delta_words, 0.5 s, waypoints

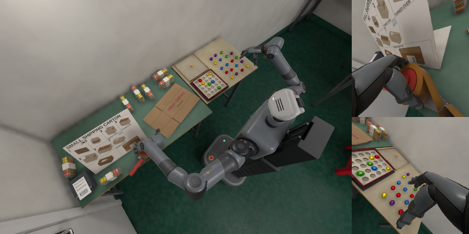R 521 972 880, 0 100 0, -76 0 65, 96, tips 17 -13 122, 29 106 123, 6 107 125, -18 107 121. L -238 1117 248, 0 100 -8, 100 -1 -3, 96, tips 17 11 122, 29 -106 122, 6 -108 125, -18 -105 121. Base. Camera 1968, -2 92 40, 100 2 0

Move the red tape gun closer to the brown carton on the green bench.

R right 1 tipaway 0 L right 1 down 12 tipaway 0 close 7t499497501i500501501m500502501r500500500 B500500500
